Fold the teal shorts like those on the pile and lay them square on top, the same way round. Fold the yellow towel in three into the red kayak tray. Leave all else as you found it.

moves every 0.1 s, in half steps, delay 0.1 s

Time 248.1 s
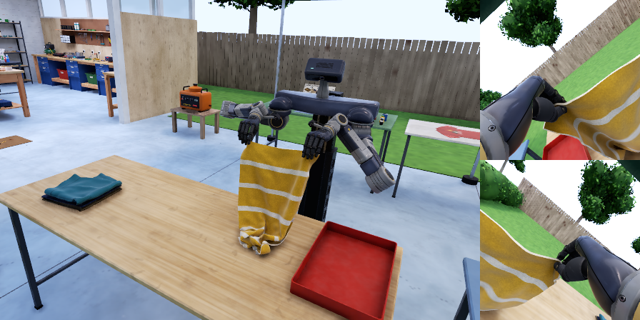C521 R520606577480582447472443423000t519548621i520559625m504545624r488547622l472549609e495596691 L577606541460582458557558559000t515460625i522449626m503452625r487453622l472451609e658631540

R501466502e500468500 L504466503e498468501
R501468502e500472500 L502468504e501470502
R502464504e499468498 L501464502e501466502
R504462503e499464498 L503462501e501464502
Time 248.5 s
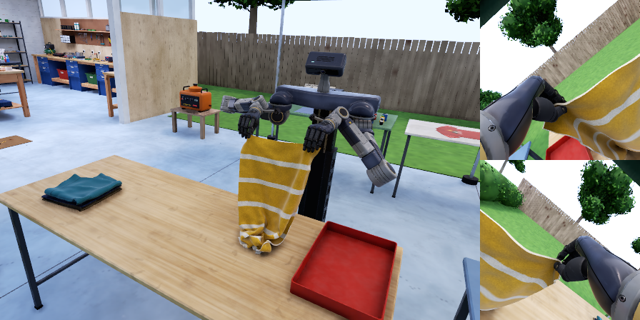C521 R520599577480582446472443423000t519548621i520559625m504545624r488547622l472549609e495589691 L577599542460582458557558559000t515460625i522449626m503452625r487453622l472451609e658623539

R504462503e499462498 L503462501e501464502
R503462501e499462498 L504462503e501464502
R503462501e499464498 L504462503e501464502
R503462501e499464498 L503462501e501464502
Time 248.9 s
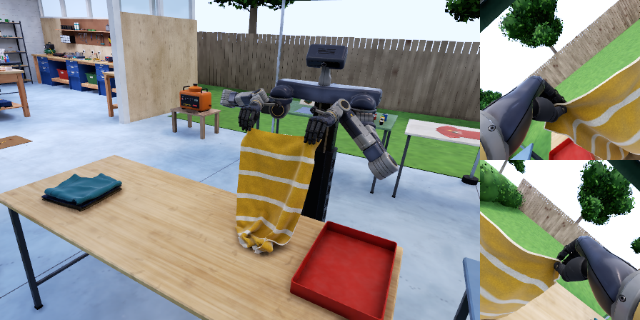C521 R520591577480582446472443423000t519548621i520559625m504545624r488547622l472549609e495580691 L577590542460582458557558559000t515460625i522449626m503452625r487453622l472451609e658615540

R504462503e499464498 L503462501e500462500
R501464502e500466500 L501466502e500466500
R501464502e500466500 L501464502e498466501
R503462501e499464498 L504462503e498464501
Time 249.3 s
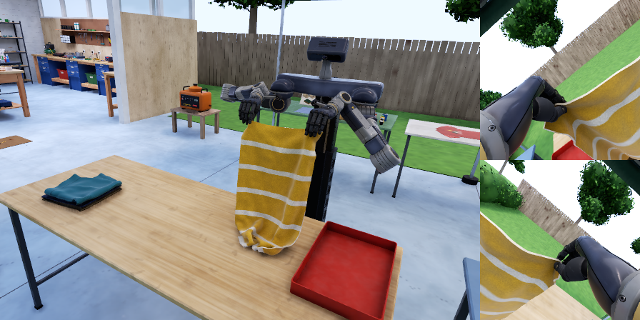C521 R520583577480582446472443423000t519548621i520559625m504545624r488547622l472549609e495572691 L577583541460582458557558559000t515460625i522449626m503452625r487453622l472451609e658607539

R504464503e499468498 L504466503e501466502
R504464503e499468498 L503466501e501468502
R504464503e499466498 L503464501e501466502
R503464501e499466498 L504464503e501464502
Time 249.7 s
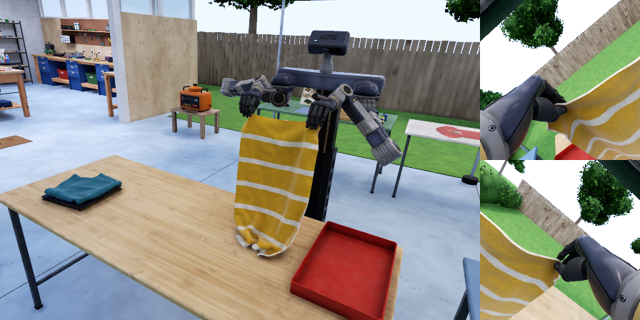C521 R520575577480582446472443423000t519548621i520559625m504545624r488547622l472549609e495565691 L577575541460582458557558559000t515460625i522449626m503452625r487453622l472451609e658600540

R501464502e499466498 L504464503e501466502
R501462502e500464500 L502462504e498464501
R504460503e499462498 L501460502e498462501
R504460503e499462498 L503460501e500462500
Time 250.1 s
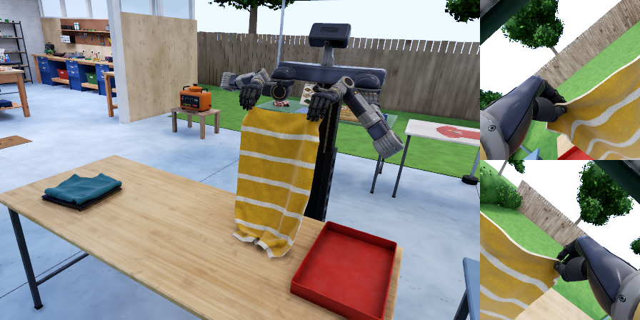C521 R520567577480582446472443423000t519548621i520559625m504545624r488547622l472549609e495557691 L577567542460582458557558559000t515460625i522449626m503452625r487453622l472451609e658592540

R504462503e499466498 L504464503e500464500
R503466501e499468498 L504466503e500466500
R503468501e499468498 L503466501e501468502
R501464502e499466498 L503464501e501468502
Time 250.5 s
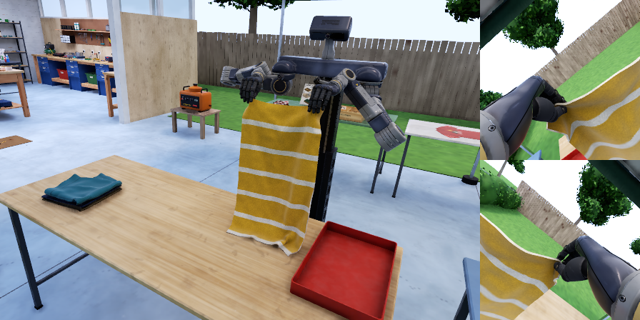C521 R520559577480582447472443423000t519548621i520559625m504545624r488547622l472549609e495549691 L577559542460582458557558559000t515460625i522449626m503452625r487453622l472451609e658584539

R502462504e500466500 L504464503e501466502
R504464503e499466498 L504466503e501466502
R504470503e499470498 L504470503e502472504
R503478501e499476498 L503478501e506478506
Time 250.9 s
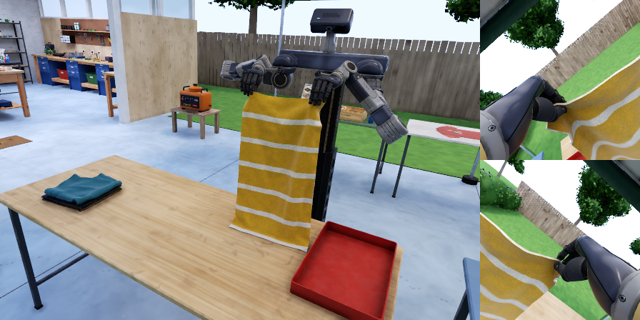C521 R520552577480582446472443423000t519548621i520559625m504545624r488547622l472549609e495541691 L577552541460582458557558559000t515460625i522449626m503452625r487453622l472451609e658576540

R503486501e499486498 L501486502e506486506
hold
L504498503
hold
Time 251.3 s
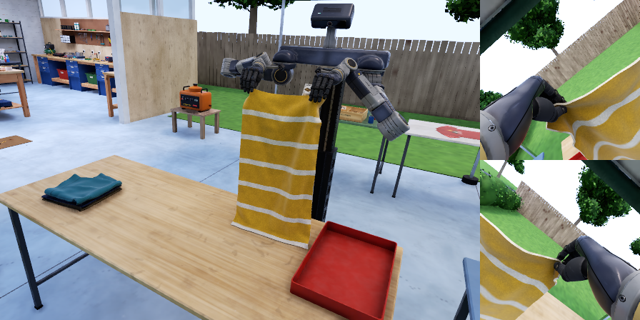C521 R520550577480582446472443423000t519548621i520559625m504545624r488547622l472549609e495538691 L577549541460582458557558559000t515460625i522449626m503452625r487453622l472451609e659573541

hold
hold
hold
hold
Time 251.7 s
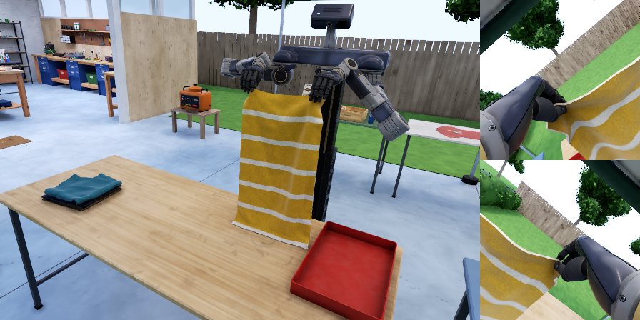C521 R520550577480582446472443423000t519548621i520559625m504545624r488547622l472549609e495538691 L577549541460582458557558559000t515460625i522449626m503452625r487453622l472451609e659573541

hold
hold
hold
hold
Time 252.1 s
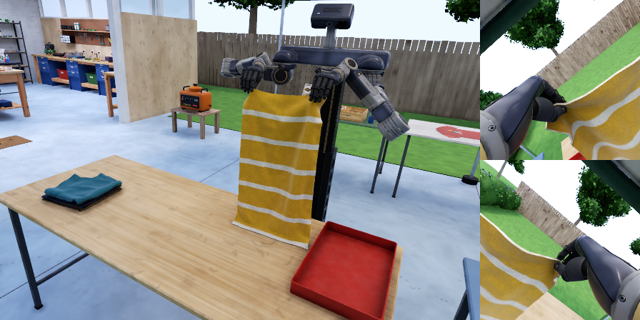C521 R520550577480582446472443423000t519548621i520559625m504545624r488547622l472549609e495538691 L577549541460582458557558559000t515460625i522449626m503452625r487453622l472451609e659573540

hold
hold
hold
hold
hold
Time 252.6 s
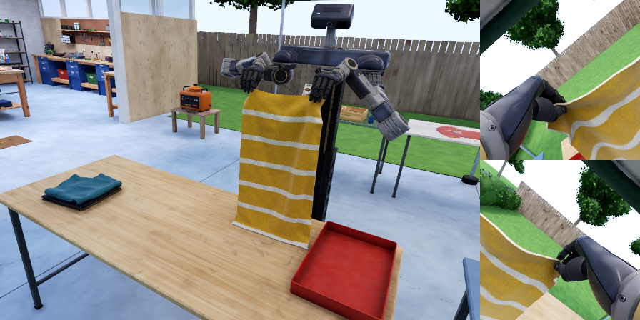C521 R520550577480582446472443423000t519548621i520559625m504545624r488547622l472549609e495538691 L577549541460582458557558559000t515460625i522449626m503452625r487453622l472451609e659573540

hold
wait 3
R486480512500498500500 L488482516
R467464523499496498500 L473468531500498500500
R458458528497496499500 L464462538
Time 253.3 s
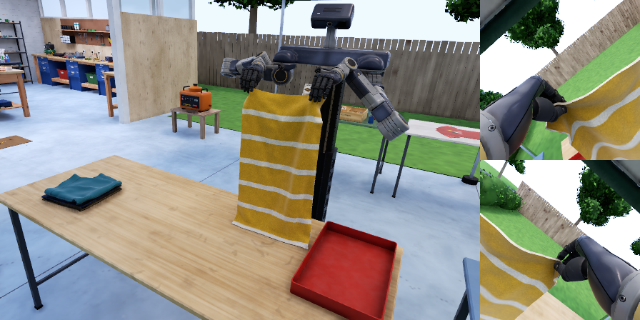C521 R519548578481582447473443422000t519548621i520559625m504545624r488547622l472549609e496537693 L576548542460582458557558559000t515460625i522449626m503452625r487453622l472451609e657571540

R458460528498496501500 L462466539500498500500
R459466525500496500500e525490537 L464470538
R460472522500496500500 L467474536500498500500
R462478523500496500500 L469482535e443462504
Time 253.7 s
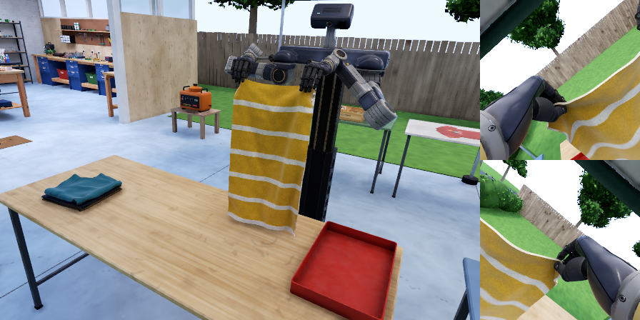C521 R509540583483582446475443422000t519548621i520559625m504545624r488547622l472549609e502536704 L567541550461582458556557560000t515460625i522449626m503452625r487453622l472451609e640560537

R461486524500496500500 L467488536501498502500e446466509
R459492525500494500500 L466492537
R458494528 L464494538502498499500
R458494528500496500500e508528511 L464496538
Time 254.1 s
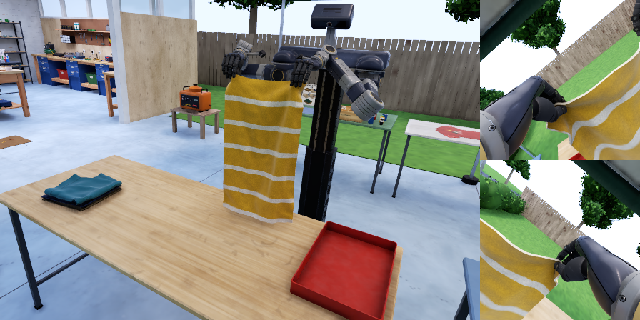C521 R499537588485582445477443421000t518548621i520559625m504545624r488547622l472549609e506541709 L559538558461582458555557561000t515460625i522449626m503452625r487453622l472451609e627553539

R459494525501494502500e505522504 L464494538500498500500e454470521
R459494525501494502500e502524499 L466496537500498500500e464458518
R459496525502496499500e501524497 L467496536500498500500e467450514
R459496525502496499500e498520492 L467496539501498502500e470452521
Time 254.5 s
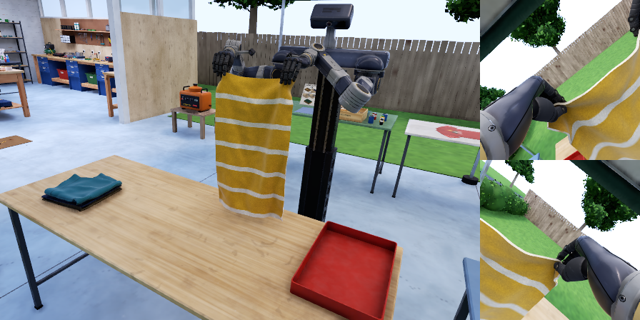C521 R489536594487582445481443420000t518548621i520559625m504545624r488547622l472549609e507547710 L550538566463583458555556562000t515460625i522449626m503452625r487453622l472451609e617546544

R459494525501496502500e496518493 L465494540501498502500e462456526
R457496526501496502500e496516493 L463496541502498499500e460466531
R455498527500494500500e495514491 L463496541502498499500e459474534
R455496527500494500500 L462496539500498500500e462480535
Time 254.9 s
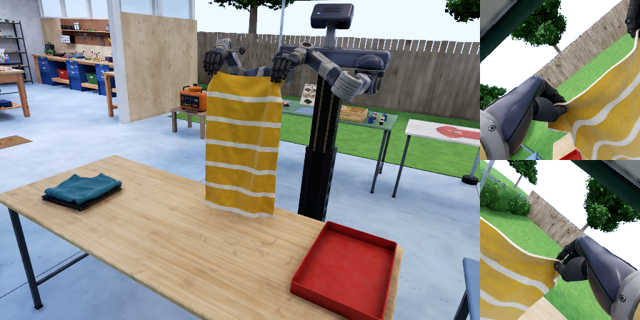C521 R479536599488583445483444419000t518548621i520559625m504545624r488547622l472549609e507551710 L541537575464583457553556564000t515460625i522449626m503452625r487453622l472451609e609536549

R455496527502496499500 L462498539500498500500e463484536
R455496527502496499500 L463496541
R455494527501496502500 L463496541501498502500
R455496527501496502500 L461498542500498500500
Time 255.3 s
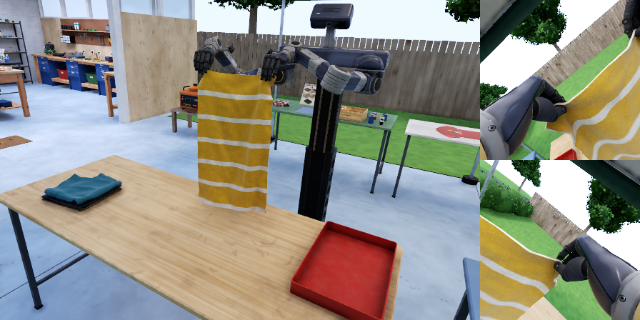C521 R467535605491583445486445418000t519548621i520559625m504545624r488547622l472549609e506553707 L532537583465583457553555565000t515460625i522449626m503452625r487453622l472451609e600532558

R454498528502496499500 L461498542500498500500
R452498529502496499500e487490484 L461498542
R457498526501496502500e488488486 L463498541502498499500
R476498515e492494490 L479498525
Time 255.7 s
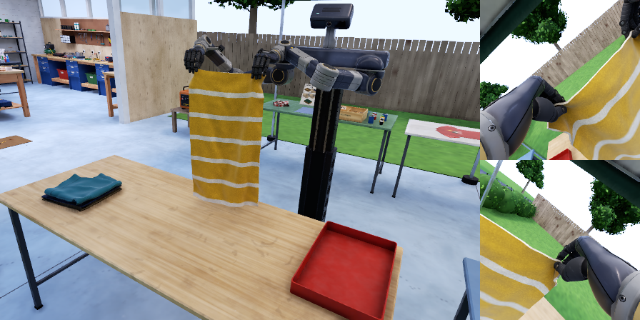C521 R456535611493584446488445417000t519548621i520559625m504545624r488547622l472549609e503553704 L522537592466584457552555566000t515460625i522449626m503452625r487453622l472451609e592531568

R497496506
R507496501500500500500
R508496498 L509498500
hold
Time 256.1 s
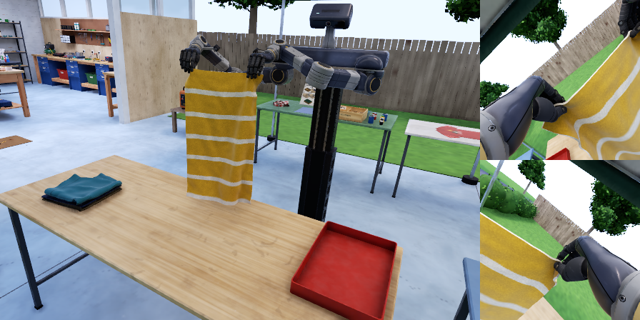C521 R452535613494584446490445417000t519548621i520559625m504545624r488547622l472549609e503552703 L519537596467584457552554567000t515460625i522449626m503452625r487453622l472451609e590531572

hold
hold
R503498505
L504498503
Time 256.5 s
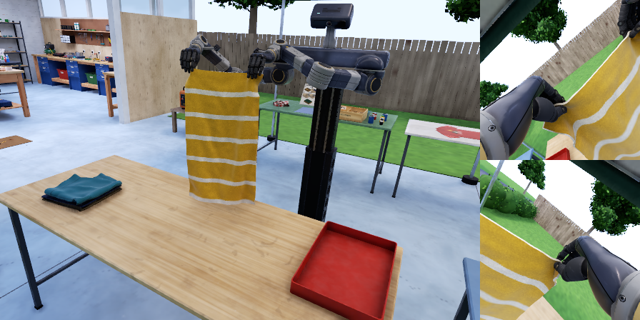C521 R453535613494584446490445417000t519548621i520559625m504545624r488547622l472549609e503552703 L519537596467584457552554567000t515460625i522449626m503452625r487453622l472451609e590531572

hold
hold
hold
hold
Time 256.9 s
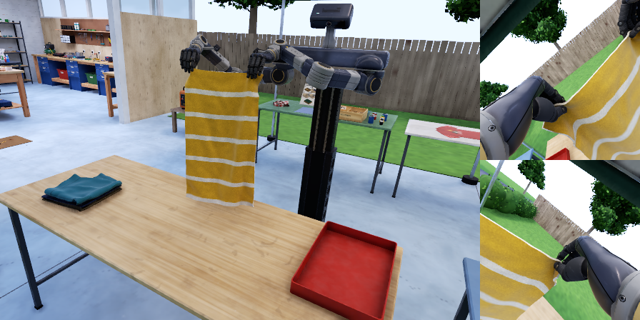C521 R453535613494584446489445417000t519548621i520559625m504545624r488547622l472549609e503552703 L519537596467584457552554567000t515460625i522449626m503452625r487453622l472451609e590531572

R504498503
hold
hold
hold
